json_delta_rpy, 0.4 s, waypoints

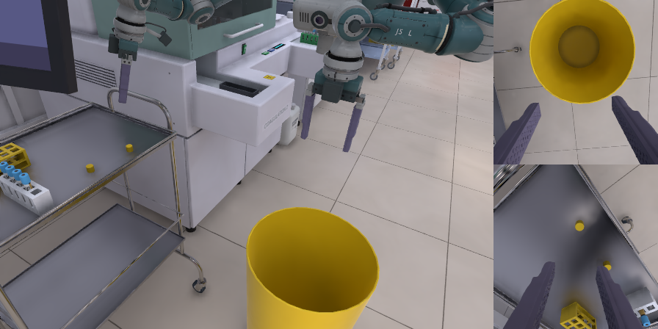R 421 -398 914, 18 -17 -97, 68 73 0, 46. L 342 103 912, 0 0 -100, 0 100 0, 80. Camera 937 233 1250, -72 -38 -58, -49 87 5

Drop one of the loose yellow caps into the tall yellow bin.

{"right": {"position": {"x": -0.1, "y": -0.2, "z": -38.4}}, "left": {"position": {"x": -0.1, "y": -0.2, "z": -38.1}}}
